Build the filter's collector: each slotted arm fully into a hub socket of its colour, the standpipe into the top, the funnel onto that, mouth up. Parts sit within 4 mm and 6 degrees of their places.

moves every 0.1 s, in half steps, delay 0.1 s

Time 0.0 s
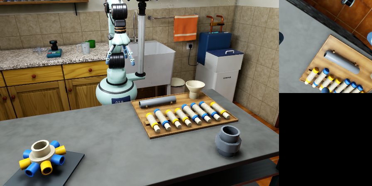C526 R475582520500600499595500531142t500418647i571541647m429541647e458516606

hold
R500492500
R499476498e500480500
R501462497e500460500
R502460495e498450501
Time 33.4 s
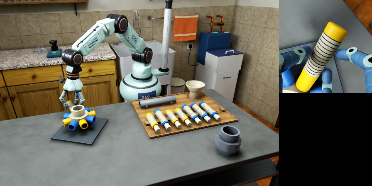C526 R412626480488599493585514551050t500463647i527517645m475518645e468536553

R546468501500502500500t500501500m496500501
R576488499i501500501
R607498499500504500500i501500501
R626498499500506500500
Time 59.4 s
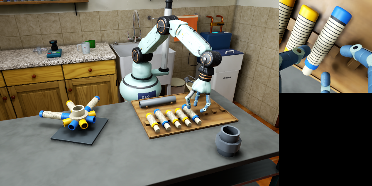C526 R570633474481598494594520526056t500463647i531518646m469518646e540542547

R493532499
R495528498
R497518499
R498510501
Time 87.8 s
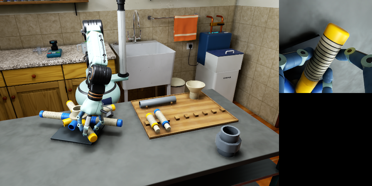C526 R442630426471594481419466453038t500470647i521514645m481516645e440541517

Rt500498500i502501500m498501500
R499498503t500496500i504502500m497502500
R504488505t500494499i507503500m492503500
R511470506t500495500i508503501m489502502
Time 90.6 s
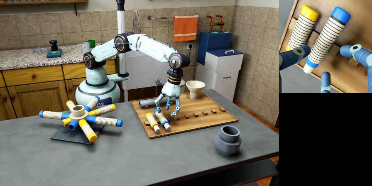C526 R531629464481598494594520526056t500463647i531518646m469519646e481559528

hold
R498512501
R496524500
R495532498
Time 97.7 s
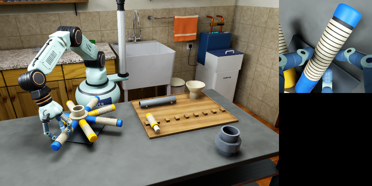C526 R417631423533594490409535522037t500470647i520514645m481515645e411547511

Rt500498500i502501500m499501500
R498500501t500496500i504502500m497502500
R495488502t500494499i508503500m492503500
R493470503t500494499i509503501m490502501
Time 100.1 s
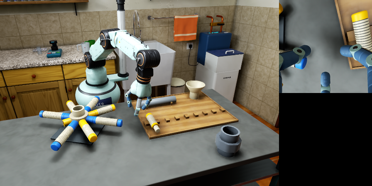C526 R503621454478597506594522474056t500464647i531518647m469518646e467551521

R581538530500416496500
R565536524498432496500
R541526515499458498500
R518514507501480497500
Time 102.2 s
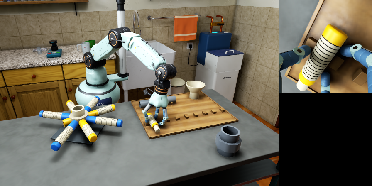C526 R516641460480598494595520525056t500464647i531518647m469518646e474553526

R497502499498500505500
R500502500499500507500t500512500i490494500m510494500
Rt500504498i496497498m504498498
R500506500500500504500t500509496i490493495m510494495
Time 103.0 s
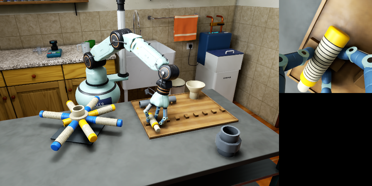C526 R516640460475596493593526525041t500471647i524516646m477516646e475554526

R486446498500514500500m513489494
R466438493502534499500
R443436486501556497500
R419436481499578498500
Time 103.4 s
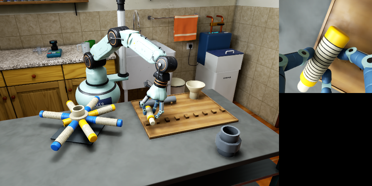C526 R506625457475597501597525493040t500471647i523516646m477516646e470550525

R403434479499592498500i485488493m514489494
R399434479499600498500
R399438479499600498500
R397444480499600498500
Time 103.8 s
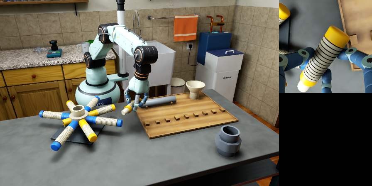C526 R487612453483597515573523435040t500471647i523516646m477516646e457545521

R397454480499600498500
R397472480498602501500
R397488480498602501500
R398498482496600502500
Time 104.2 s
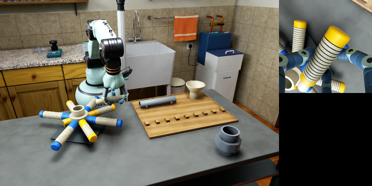C526 R465606449499598521507521403040t500471647i523516646m478516646e442540519

R396500482496600502500
R398500482496600502500
R398500482497600503500
R399500483497600503500
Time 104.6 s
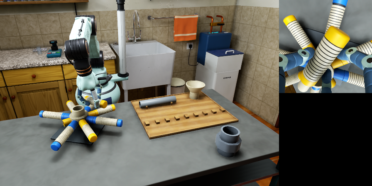C526 R443606444512598515436519425040t500471647i523516646m478516646e429535521

R401500483497600503500
R401498483497600503500
R402500482500598504500
R401500483500600504500i486487493
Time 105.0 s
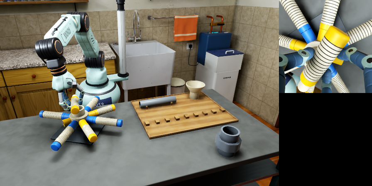C526 R418606439517599501401517499040t500471647i523516646m478515646e418532524

R401502483500600504500
R401508483500600504500
R404522481501598506500
R417550484502586504500i485489493
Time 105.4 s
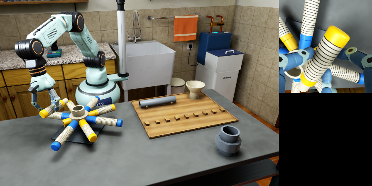C526 R399608435511599491422514560040t500471647i523516646m478516646e411532524

R435574487502568504500
R459568492502544504500
R481544497501520502500
R496520500498508501500
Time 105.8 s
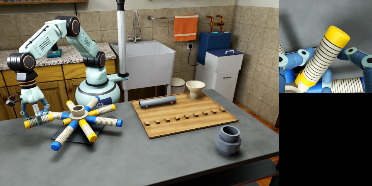C526 R388621433507599489448513584040t500471647i523516646m478516646e407536521

R500506500
hold
hold
R502510499500498500500
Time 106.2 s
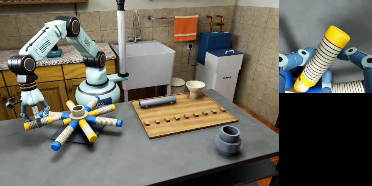C526 R388622433506599488449513585040t500471647i523516646m478516646e407536521

R502522499
R503528497501498502500
R505530498
R509526500
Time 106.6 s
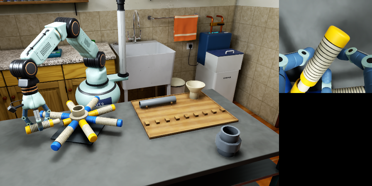C526 R389628432506599489448513584040t500471647i523516646m478516646e407538519

R508520503
R509512505500498500500
R511504506
R511500506
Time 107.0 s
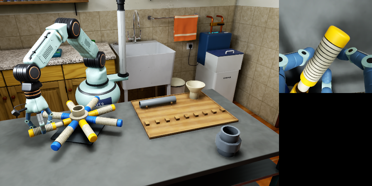C526 R392631434506599489447513584040t500471647i523516646m478516646e408538519

R515500509
R523500512
R530498518
R530500519
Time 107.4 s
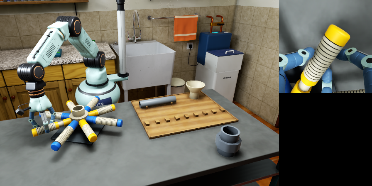C526 R395630436506599488447513584038t500471647i522515646m480516646e410535521

R531500521
R528500518
R521500513
hold
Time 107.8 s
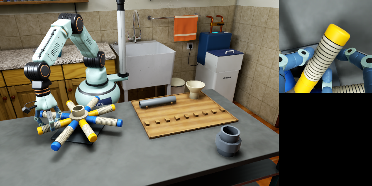C526 R399630438505599488447513584038t500471647i521515646m480516645e412533523

hold
R504500505t500512496i490492496m508492496
R501500502t500504499i496497499m503497499
R501500502500498500500t500499500i501501500m499501500
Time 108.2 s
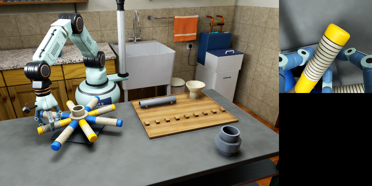C526 R399630438506599488447513584038t500470647i521515646m480516646e412533523

R501498502t500497500i503501500m498501500
R501486502t500495500i505502500m496502500
R502468504t500485499i516507500m483507500
R505436507500496500500t500487499m484506500
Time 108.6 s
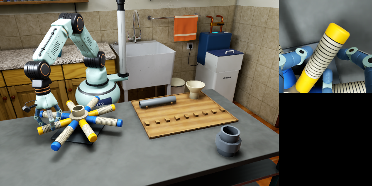C526 R399627438506599488447513584051t500463647i527518646m474519646e412532524

R514412511500490500500t500492499i511504500m488504500
R540412522501472502500
R568426536503454501500
R595458548503440503500
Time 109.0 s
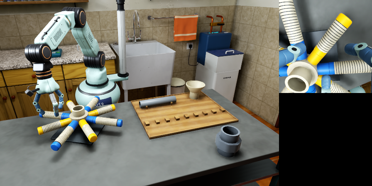C526 R407609443507599490431512571072t500455646i538522646m463523646e417525533

R611486554503428503500m499500500
R619500557503424503500
R620504559503424501500
R621510561503422501500
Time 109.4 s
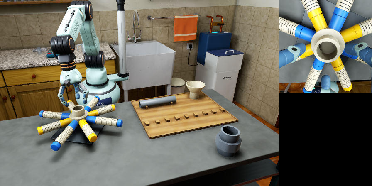C526 R433608456508600496403509523072t500455646i538522646m462522646e426518542

R621518561503422503500
R622524560502420504500
R622526560501420502500
R621526561501422502500
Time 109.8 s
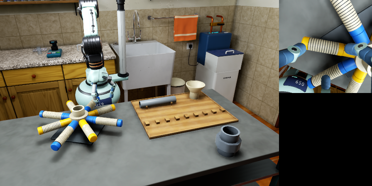C526 R463613472505600501410505457072t500455646i538522646m462522646e434516547

R621526561500424500500
R622526560500422500500
R622526560498422501500
R622526560498422501500
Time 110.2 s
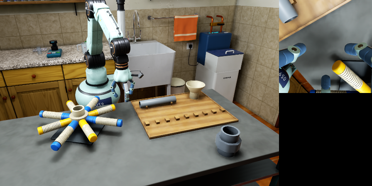C526 R486618484502600502444503417072t500455646i538522646m462522646e444517550

R622526560498422501500
R622526560497422499500
R617526558497424499500
R603524551499434498500
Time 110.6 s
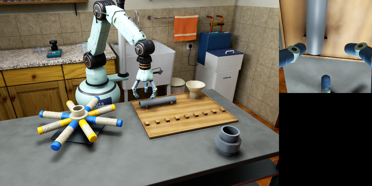C526 R515624499500600500506500400072t500455646i538522646m462522646e456521551

R581520541499448498500
R551512526499468498500
R525506513499484498500
R508502503
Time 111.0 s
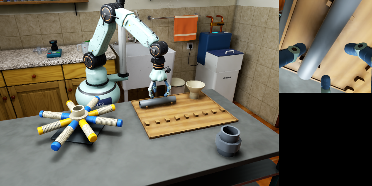C526 R525626504500600499528499404072t500455646i538522646m462522646e463524551

hold
hold
R500500500
R500502500
R500514500
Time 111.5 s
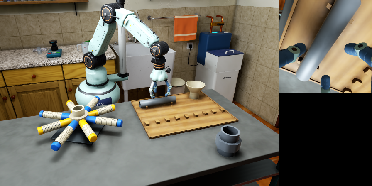C526 R525626504501600499527499404072t500455646i538522646m462522646e463524551

R502526499
R502536499
R502540499
R500538500
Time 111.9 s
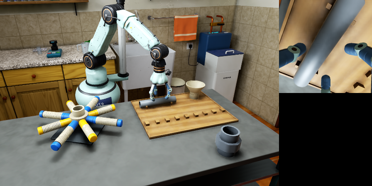C526 R525633504501600499527499404072t500455646i538522646m462522646e465526549

R500534500
R500524500
R500514500
hold
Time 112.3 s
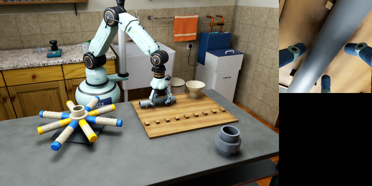C526 R526639504501600499527499404072t500455646i538522646m462522646e467528548

hold
hold
Rt500512500i490494500m510494500
hold
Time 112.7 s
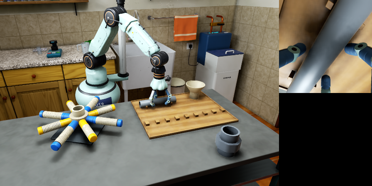C526 R526639504501600499527499404063t500461647i534520646m466520646e467528548

Rt500512500i490494500m510494500
Rt500498500i491494500m509494500
Rt500512496i486491495m513491496
R500500500502502499500t500526490i471482485m527483486
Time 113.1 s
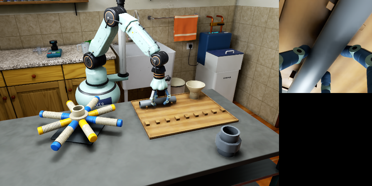C526 R526639504501600499527499404051t500462647i527517647m473516646e467528548

Rt500537483i465478476m534480477
R500500500500500500500i469478479m531479479
R500496500t500536483i470478478m530479479
R500488500t500536484i471478479m527478481
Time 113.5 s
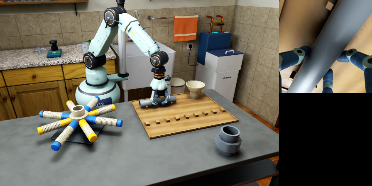C526 R526639504501600500527500404041t500465646i520517643m481516643e467528548

R497470499
R492444497504502500500
R477424486511506500500
R456416474519512498500
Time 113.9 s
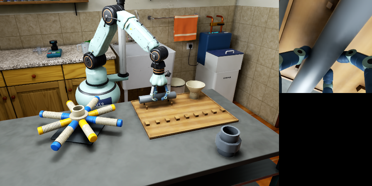C526 R523628503501600503525503403041t500465646i519517643m481516643e463525549

R433414462528516494500
R416414454536520488500t500535484i473476479m526477481
R406414450538522481500
R401414448537524475500
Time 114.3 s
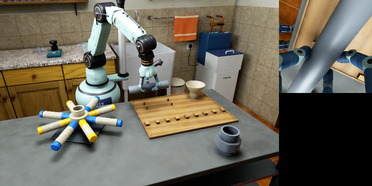C526 R506609494512596527512525404040t500465646i519517643m481516643e450522544

R399414448533524470500
R399416448528524464500
R401428449521526458500
R399448450515528454500
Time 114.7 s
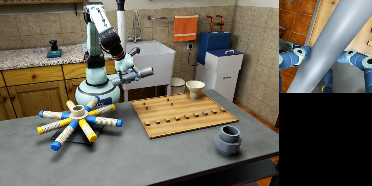C526 R485590483543581541504543410040t500465646i519517643m481516643e436521539

R398468451507530451500
R398488451500532450500i473475480m526476481
R401502454491532449500
R399506455483536451500
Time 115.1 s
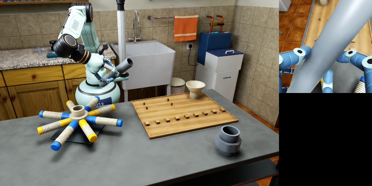C526 R461586470581553523499541409040t500465646i518517643m481516643e421522537

R400506457475540452500
R403504458469542455500
R405504457463544460500
R406506456456548465500i474474480m526476481
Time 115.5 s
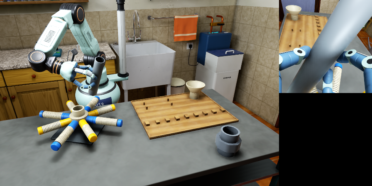C526 R440586459596523484479520404040t500465646i518517643m481516643e409523536

R415504461455548472500
R429504468461542480500
R450504476470532487500
R472502486482518493500
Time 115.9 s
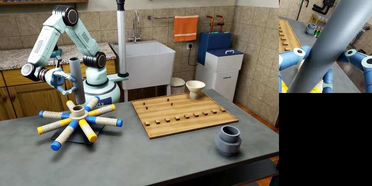C526 R426586451589501454454500411040t500465646i519516644m481516643e401525535

R489500496492508497500
R497500499
hold
hold
R502502499i475474479m525476481
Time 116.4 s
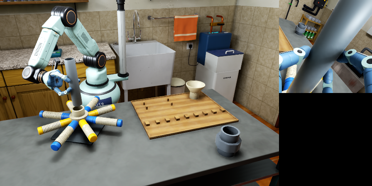C526 R425586451588500452452499412040t500465646i519516644m481516643e401526535

R502506499501500502500
R499512498503500503500
R499516498
R500518500
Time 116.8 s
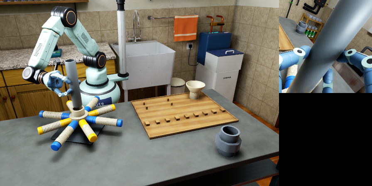C526 R425588451588501452452500412040t500465646i519516644m481516643e400526534

R500518500
R500520500m524476482
R500520500
R500516500501498502500
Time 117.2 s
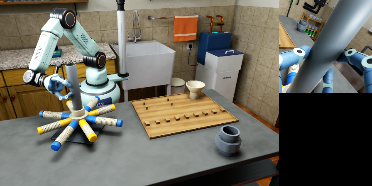C526 R425592451588501453453500412040t500464646i520515644m482515643e399528532

R500518500i471479479m527479480
hold
R501514497
hold
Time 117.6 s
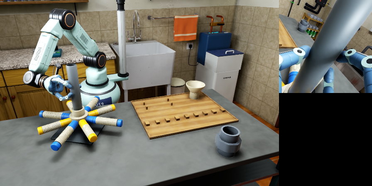C526 R425593451588501453453500412039t500464646i518516643m485516643e399529532

hold
R499506498t500528489i478483486m520484487
R500502500500500500500t500510498i492494497m507494497
R500500500t500499500i501500500m499500500
Rt500497500i503501500m497501500
